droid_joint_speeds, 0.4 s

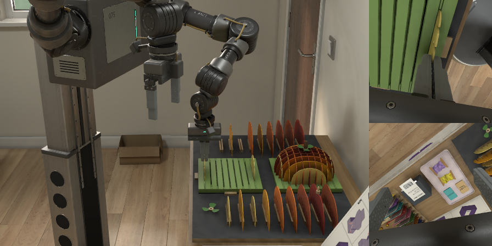R joints 139 45 -131 117 -73 28 154, 454 -356 449, 0 0 -100, 0 100 0, 110. L joints 78 8 -118 107 -65 -20 121, 376 82 94, 0 1 -100, -92 -40 0, 1. Torso joints 887. Base. Camera 984 -1385 888, -39 84 -39, 91 42 -2

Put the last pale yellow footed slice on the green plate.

[0.00, 0.00, 0.00, 0.00, 0.00, 0.00, 0.00, 0.00, -0.02, 0.00, -0.01, -0.03, 0.01, -0.01, -0.02, 0.88, 0.000, 0.000, 0.000, 0.000]
